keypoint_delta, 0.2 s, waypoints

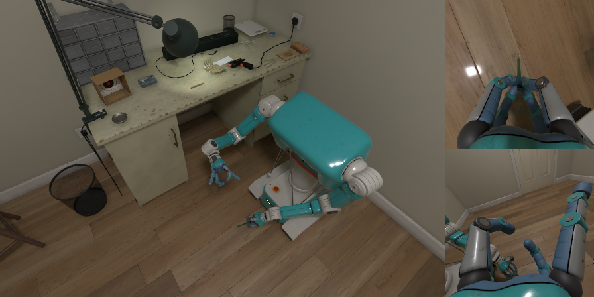R 20 989 604, 39 18 -90, -53 85 -6, 24, tips 0 -19 112, 93 0 111, 0 19 111, -96 0 108. L 179 1425 588, -58 81 11, -71 -56 42, 2, tips 0 7 122, 8 0 123, 0 -8 122, -7 0 122. Camera 1540, 0 77 64, 100 -1 0

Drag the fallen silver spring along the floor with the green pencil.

R500501500498503499502495499t500500500i502500499m500500500r501500501 L503498509509506511502500515t501484489i478504485m502519487r520504487
